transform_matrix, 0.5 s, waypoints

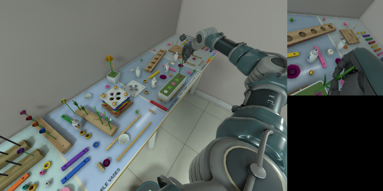R 539 -652 203, 10 8 -99, 82 -58 4, 0, tips 17 36 106, 19 53 108, 6 43 70, -10 41 62, -21 40 56. Base. Head -34 49. Camera 117 -51 627, 54 -37 -75, -56 -83 0
matrix: 0.570 0.815 0.100 0.539 0.812 -0.578 0.080 -0.652 0.123 0.036 -0.992 0.203; gripper: 0.000; thumb: 0.017 0.036 0.106; index: 0.019 0.053 0.108; middle: 0.006 0.043 0.070; ring: -0.010 0.041 0.062; little: -0.021 0.040 0.056
base: 0.000 0.000 0.000
head: -0.600 0.848

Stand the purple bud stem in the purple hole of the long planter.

matrix: 0.589 0.802 0.104 0.537 0.799 -0.596 0.072 -0.661 0.120 0.041 -0.992 0.192; thumb: 0.018 0.038 0.105; index: 0.020 0.051 0.107
